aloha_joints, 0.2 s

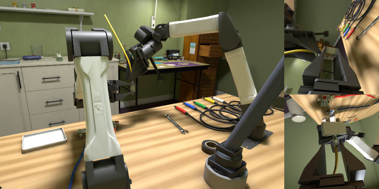R joints 24 25 73 46 37 -39, 440 0 185, 0 87 -50, -99 8 15, 39. L joints 16 31 118 -55 13 98, 400 20 155, -5 -100 -1, -21 3 -98, 27. Camera -194 421 363, 76 -58 -31, -60 -80 2
[0.280, 0.539, 2.057, -0.959, 0.226, 1.715, 0.36, 0.420, 0.436, 1.281, 0.811, 0.653, -0.677, 0.52]

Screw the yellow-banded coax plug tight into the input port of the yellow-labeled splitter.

[0.280, 0.539, 2.057, -0.959, 0.226, 1.715, 0.23, 0.420, 0.443, 1.275, 0.865, 0.630, -0.722, 0.52]
